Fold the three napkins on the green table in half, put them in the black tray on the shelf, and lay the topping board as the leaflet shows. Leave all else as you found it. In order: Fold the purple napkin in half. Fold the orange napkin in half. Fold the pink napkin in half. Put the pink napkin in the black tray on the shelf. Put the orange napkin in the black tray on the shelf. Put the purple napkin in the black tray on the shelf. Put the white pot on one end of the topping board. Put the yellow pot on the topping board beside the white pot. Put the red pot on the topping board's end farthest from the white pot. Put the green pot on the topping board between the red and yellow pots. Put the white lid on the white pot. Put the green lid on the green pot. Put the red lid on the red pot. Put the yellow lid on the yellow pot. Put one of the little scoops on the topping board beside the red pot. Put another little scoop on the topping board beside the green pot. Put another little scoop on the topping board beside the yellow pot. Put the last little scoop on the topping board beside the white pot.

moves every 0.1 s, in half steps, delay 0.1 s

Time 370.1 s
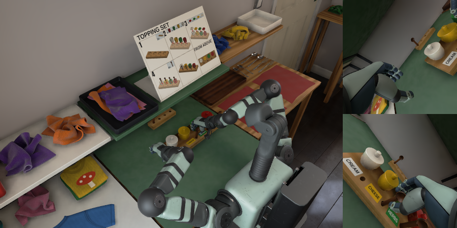C544 R530770502488598516427480566029t512519604i518560605m503560606r489561602e610699498 L484758453484596521560526424045t513489605i518432605m503432605r490431602e484708364

R497450505498498503500t500496500i500504500m500504500r500504500
R489454512497496508500t500494500i500505500m500505500r500505500
R474472523499494509500
R460492533503492507500
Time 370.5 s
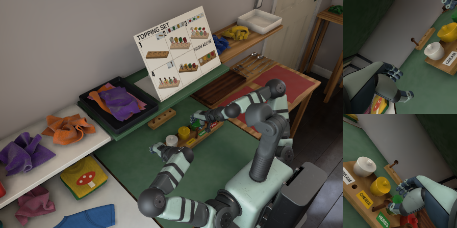C544 R529759503485598515427479565036t512515604i518563605m503564606r489564602e615698498 L484758453484596521560526424045t513489605i518432605m503432605r490431602e484708364

R444502542505492506500
R437504546507490507500
R435510548508490510500
R435516548508490510500
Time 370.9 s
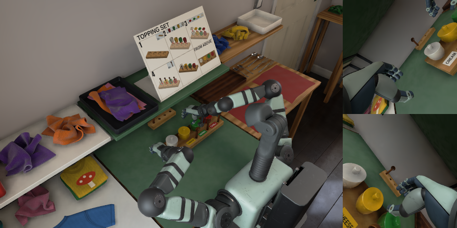C544 R517759512480597516424474560042t512512604i518566605m503566606r489567602e610702501 L484758453484597521560526424045t513489605i518432605m503432605r490431602e484708364

R434522547506490509500e459540525
R433526544506492509500
R437530542504494508500
R440532541
